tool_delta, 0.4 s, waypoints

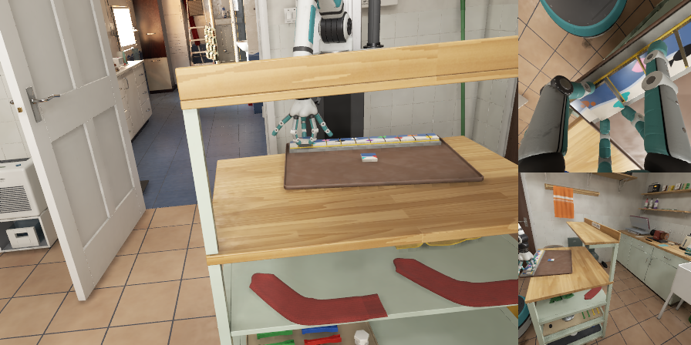R 129 451 1389, 0 100 0, -8 0 -100, 58, tips 0 -37 146, 96 -31 143, 21 30 146, -21 30 146, -112 -37 129. Base. Camera 496, -3 38 92, 100 9 0

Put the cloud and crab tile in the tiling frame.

R501501508500500501485t500512496i505498496m495491497r506492497l500500500 B500500500
